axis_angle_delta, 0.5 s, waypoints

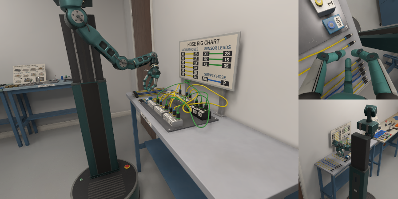R 20 402 969, 4 -48 -87, -81 -53 25, 18, tips 0 -17 153, 15 9 152, -15 9 152. Base. Camera 1078 65 1230, -91 30 -30, 33 94 -6

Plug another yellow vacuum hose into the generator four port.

position: -0.1 -0.2 -1.9; rotation: -0.83 -0.11 -0.55 10.9; gripper: 1.8; thumb: 0.0 -0.1 0.0; index: 0.0 -0.1 0.0; middle: 0.0 0.0 0.0
base: 0.0 0.0 0.0
